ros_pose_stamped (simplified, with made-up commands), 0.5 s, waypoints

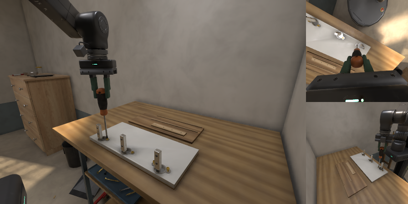R 419 175 1004, 0 0 -100, -72 69 0, 31. Base. Camera 248 -323 1120, 61 74 -28, 77 -64 -1
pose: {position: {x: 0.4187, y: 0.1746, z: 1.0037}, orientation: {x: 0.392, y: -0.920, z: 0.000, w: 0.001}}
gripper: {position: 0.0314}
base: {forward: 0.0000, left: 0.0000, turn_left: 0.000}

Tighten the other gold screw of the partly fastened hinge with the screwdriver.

pose: {position: {x: 0.4185, y: 0.1738, z: 1.0091}, orientation: {x: 0.498, y: -0.867, z: 0.001, w: 0.002}}
gripper: {position: 0.0226}
base: {forward: -0.0002, left: -0.0001, turn_left: 0.000}
